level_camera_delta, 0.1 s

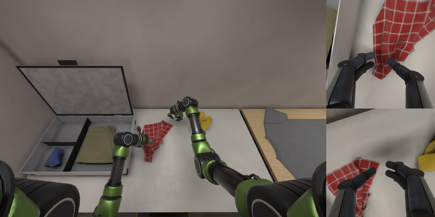R 91 786 520, 0 99 13, 99 2 -14, 20, tips 0 -18 144, 12 20 145, -12 18 146. L -124 782 317, 0 97 23, 98 -5 20, 26, tips 0 22 146, 12 -21 147, -12 -21 147. Base. Head 0 52. Camera 882, 0 79 62, 100 0 0

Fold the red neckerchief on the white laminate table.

R490504493498506501502t500496502i500501501m500503501 L497499546495502500500t500501500i500500500m500500500
